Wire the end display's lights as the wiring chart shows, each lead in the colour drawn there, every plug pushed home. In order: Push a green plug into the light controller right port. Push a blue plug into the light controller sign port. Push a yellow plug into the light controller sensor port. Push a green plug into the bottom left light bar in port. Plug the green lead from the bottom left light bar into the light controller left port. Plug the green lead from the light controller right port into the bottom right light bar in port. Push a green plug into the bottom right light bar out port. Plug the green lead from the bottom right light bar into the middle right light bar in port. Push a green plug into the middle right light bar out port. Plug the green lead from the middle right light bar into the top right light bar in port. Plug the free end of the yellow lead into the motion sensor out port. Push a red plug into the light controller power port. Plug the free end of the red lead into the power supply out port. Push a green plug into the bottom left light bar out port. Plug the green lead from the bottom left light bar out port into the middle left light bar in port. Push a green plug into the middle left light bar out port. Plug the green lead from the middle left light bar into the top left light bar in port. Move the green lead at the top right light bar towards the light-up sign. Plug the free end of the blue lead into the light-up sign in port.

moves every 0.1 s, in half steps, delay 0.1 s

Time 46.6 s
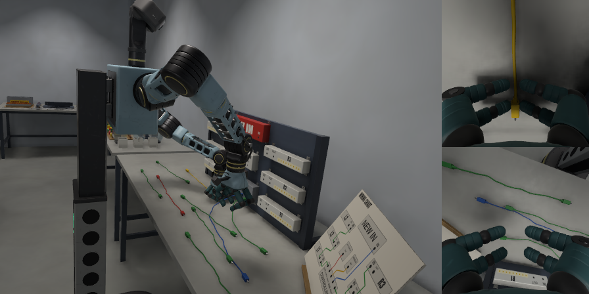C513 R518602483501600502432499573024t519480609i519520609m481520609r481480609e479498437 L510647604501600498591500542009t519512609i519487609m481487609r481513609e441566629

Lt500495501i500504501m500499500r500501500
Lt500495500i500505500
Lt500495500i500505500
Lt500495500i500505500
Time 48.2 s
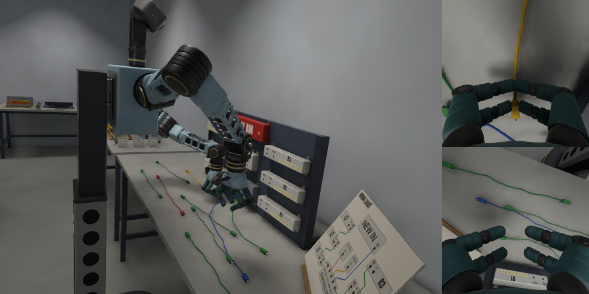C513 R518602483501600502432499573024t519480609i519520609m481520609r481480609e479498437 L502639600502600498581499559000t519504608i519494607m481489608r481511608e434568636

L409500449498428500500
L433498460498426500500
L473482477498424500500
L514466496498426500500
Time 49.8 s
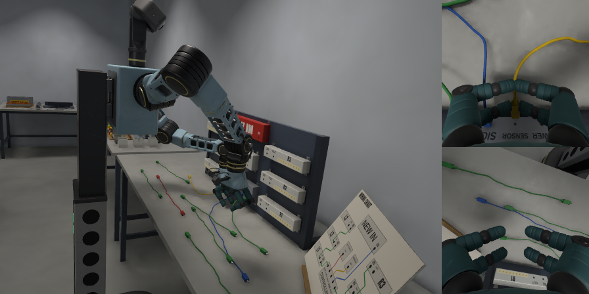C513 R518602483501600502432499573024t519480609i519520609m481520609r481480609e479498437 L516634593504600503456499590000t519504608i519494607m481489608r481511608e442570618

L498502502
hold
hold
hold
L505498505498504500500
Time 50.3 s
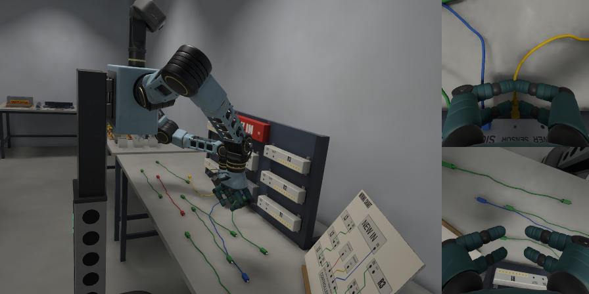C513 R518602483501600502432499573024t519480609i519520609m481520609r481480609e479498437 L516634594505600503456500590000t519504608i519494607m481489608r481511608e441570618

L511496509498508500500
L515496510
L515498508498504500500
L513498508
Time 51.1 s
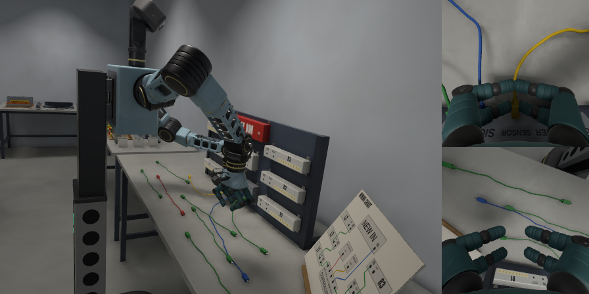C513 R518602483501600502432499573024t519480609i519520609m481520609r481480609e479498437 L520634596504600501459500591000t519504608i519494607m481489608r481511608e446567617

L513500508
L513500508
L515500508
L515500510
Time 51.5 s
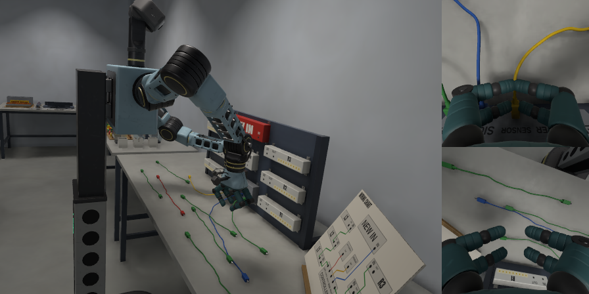C513 R518602483501600502432499573024t519480609i519520609m481520609r481480609e479498437 L522634597504600501459500591000t519504608i519494607m481489608r481511608e447566616

L518500512
L513500508
L511500507
L507500505
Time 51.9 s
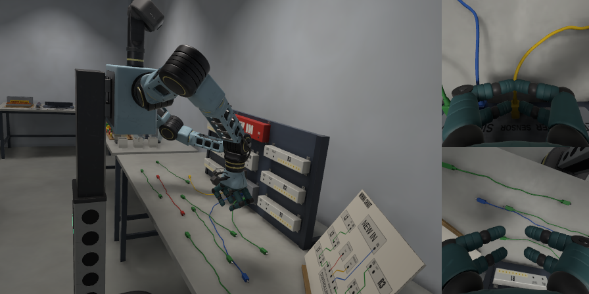C513 R517602483501600502432499573024t519480609i519520609m481520609r481480609e479498437 L523634597505600502459500591000t519504608i519494607m481489608r481511608e448565615

L500500502
hold
hold
hold
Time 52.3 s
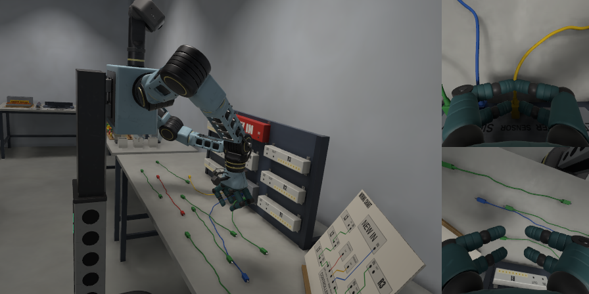C513 R518602483501600502432499573024t519480609i519520609m481520609r481480609e479498437 L523634597505600502459500591000t519504608i519494607m481489608r481511608e448565616

hold
Lt500489489i500518482m500519482r500481482
Lt500499495i500507492m500510491r500490491
Lt500512501i500492500m500496500r500504500
Lt500514502i500486502m500491502r500509502
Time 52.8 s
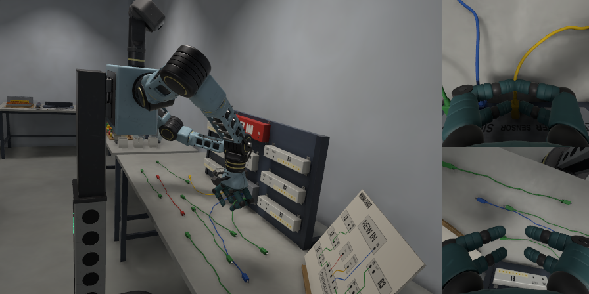C513 R518602483501600502432499573024t519480609i519520609m481520609r481480609e479498437 L523634597504600501459500591000t519507607i519494606m481488607r481512607e448565616

Lt500516503i500484503m500490502r500510502
Lt500509502i500487503m500491502r500509502
Lt500504500i500495501m500497500r500504500
Li500499500r500501500
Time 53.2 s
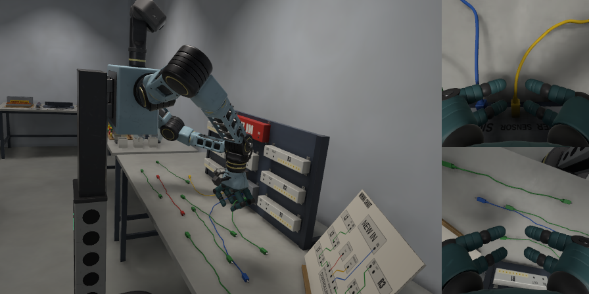C513 R518602483501600502432499573024t519480609i519520609m481520609r481480609e479498437 L523634597504600501459500591026t519521609i519479609m481479609r481521609e448565616

L490490497t500499500i500501500r500499500
L483476496m500501500
L469462490500490500500r500499500
L446454485500470500500
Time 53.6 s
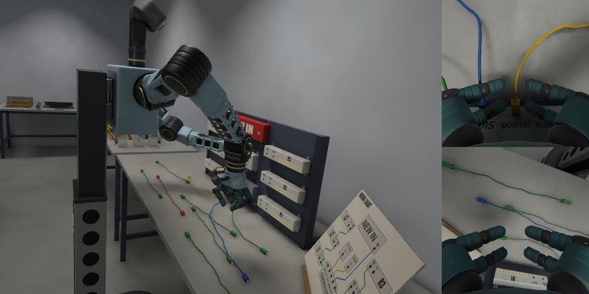C513 R518602483501600502432499573024t519480609i519520609m481520609r481480609e479498437 L521631597504600501458500591024t519520609i519479609m481480609r481521609e446567618

L429462481500450502500
L419478482500434502500
L422496485500426502500
L426510489500424502500
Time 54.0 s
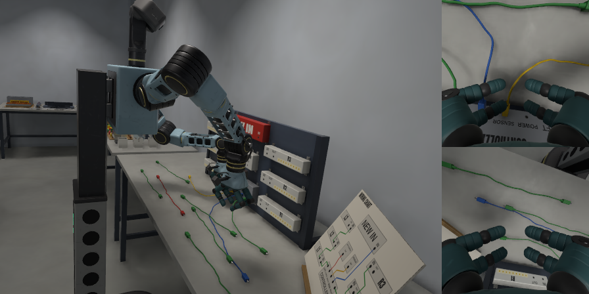C513 R518602483501600502432499573024t519480609i519520609m481520609r481480609e479498437 L509627594503600503431500573024t519520609i519480609m481480609r481520609e436573620

L435518492498422502500
L437522496498422502500
L439520499500422502500
L440518501500424502500
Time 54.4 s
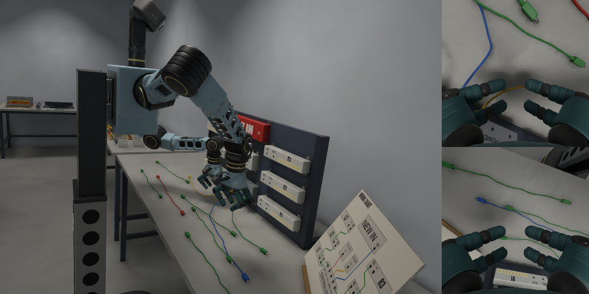C513 R518602483501600502432499573024t519480609i519520609m481520609r481480609e479498437 L499630592501600503406500535024t519520609i519480609m481480609r481520609e426579617

L440514505500424502500
L441508509500424500500
L437502512500424500500
L433496512500424500500
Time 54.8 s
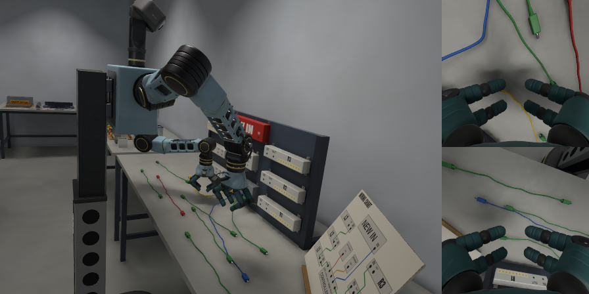C513 R518602483501600502432499573024t519480609i519520609m481520609r481480609e479498437 L489631594499600503400500491024t519520609i519480609m481480609r481520609e416583614

L427496511500424500500
L421500510500426502500
L426510507500440502500
L444524505500460502500
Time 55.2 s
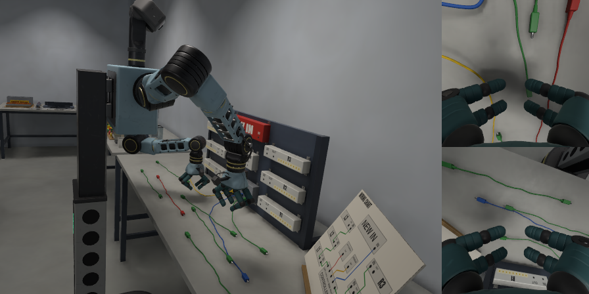C513 R518602483501600502432499573024t519480609i519520609m481520609r481480609e479498437 L477631595498600502413499451024t519520609i519480609m481480609r481520609e403585610

L464528502500478500500
hold
hold
hold
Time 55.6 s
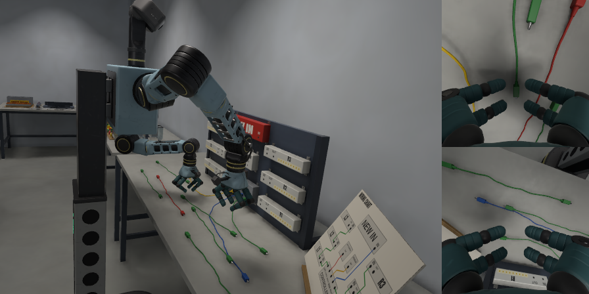C513 R518602483501600502432499573024t519480609i519520609m481520609r481480609e479498437 L473635596498600502418499442024t519520609i519480609m481480609r481520609e399585609

hold
L496516500502502500500
L494532501
L492546501502504500500
L494550501
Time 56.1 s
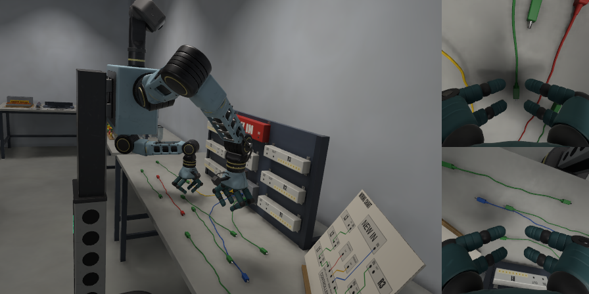C513 R518602483501600502432499573024t519480609i519520609m481520609r481480609e479498437 L472638596498600502418500443024t519520609i519480609m481480609r481520609e398585609

L494546501
L496538500
L496526500
L498518500
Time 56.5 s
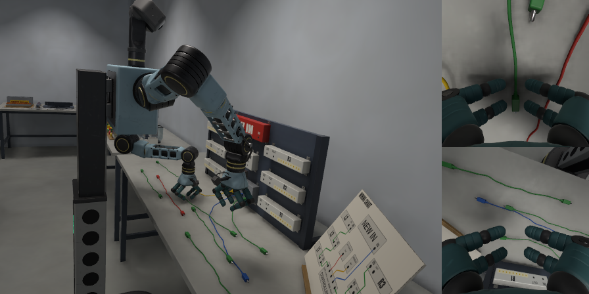C513 R518602483501600502432499573024t519480609i519520609m481520609r481480609e479498437 L472646596498600503417500444024t519520609i519480609m481480609r481520609e398585608

hold
hold
L498504502
hold
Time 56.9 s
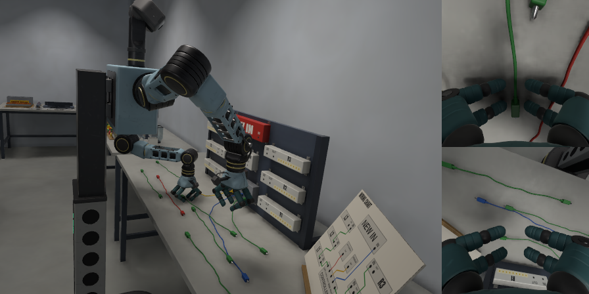C513 R518602483501600502432499573024t519480609i519520609m481520609r481480609e479498437 L472647596498600502417500444024t519520609i519480609m481480609r481520609e398585608

hold
Lt500495500i500505500m500505500r500495500
hold
Lm500505500r500495500
Lt500496501i500504501m500505500r500495500
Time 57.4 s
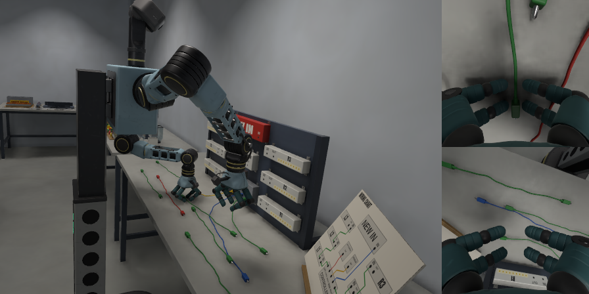C513 R518602483501600502432499573024t519480609i519520609m481520609r481480609e479498437 L472647596498600502417500444015t519515608i519484608m481484609r481516609e398585609

Lt500496501i500504501m500505500r500495500
Lt500496501i500504501m500505500r500495500
Lt500496501i500504501m500501500r500499500
Lt500496501i500504501m500499500
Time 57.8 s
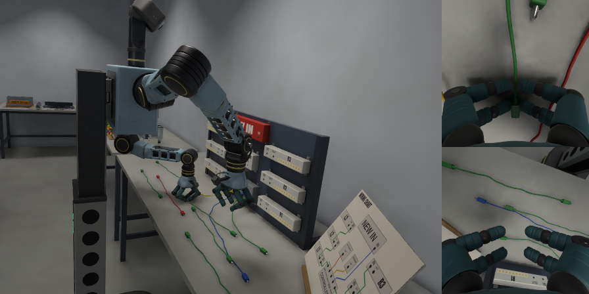C513 R518602483501600502432499573024t519480609i519520609m481520609r481480609e479498437 L472647596498600502417500444005t519510609i519489609m481487610r481513610e398585609

Lt500495500i500505500r500501499
Lt500495500i500505500
Lt500495500i500505500
hold
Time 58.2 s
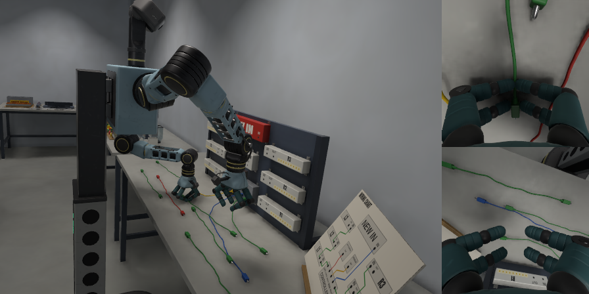C513 R518602483501600502432499573024t519480609i519520609m481520609r481480609e479498437 L472647596498600502417500444000t519506609i519492609m481486609r481514609e398585609

Lt500497498i500505497m500506497r500494497
Lt500491492i500514488m500516488r500484489
Lt500486486i500521478m500522479r500478480
Lt500485485i500522477m500522477r500478478
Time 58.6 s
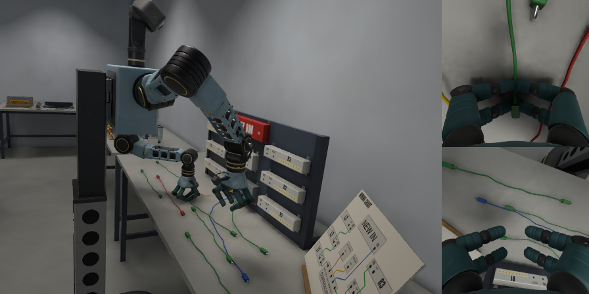C513 R518602483501600502432499573024t519480609i519520609m481520609r481480609e479498437 L472647596498600502417500444000t519505608i519494607m481489608r481511608e398585609

L498494500t500486487i500520479m500522478r500479479
L496480502m500521479
L495456511500502500500
L491430525500506500500e491496525
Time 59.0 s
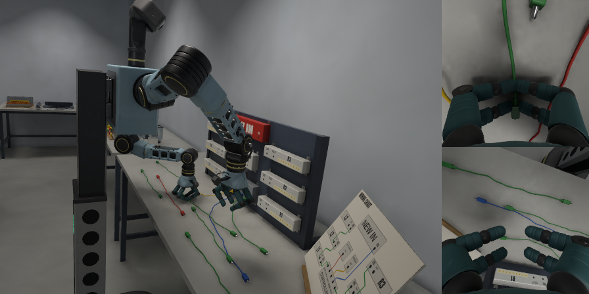C513 R518602483501600502432499573024t519480609i519520609m481520609r481480609e479498437 L472643597498600503417500445000t519504607i519495607m481489608r481511608e397585609

L484418550500512500500
L474420580500520500500
L463440607500526500500
L453464625500530500500
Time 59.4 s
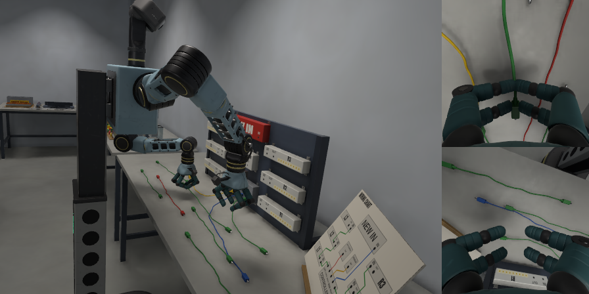C513 R518602483501600502432499573024t519480609i519520609m481520609r481480609e479498437 L468632607499600503412500452000t519504607i519495607m481489608r481511608e393584617

L448486633500534500500
L446500636500536500500
L446508636500534502500
L446510636502534502500
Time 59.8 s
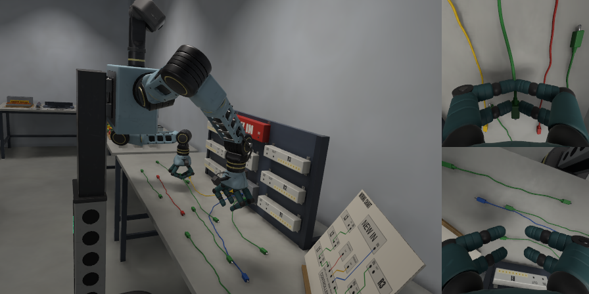C513 R518602483501600502432499573024t519480609i519520609m481520609r481480609e479498437 L460631630499600502404500471000t519504607i519495607m481489608r481511608e384577631

L446506636502532500500
L448500637502530500500
L455494624502524500500
L464490603500516500500
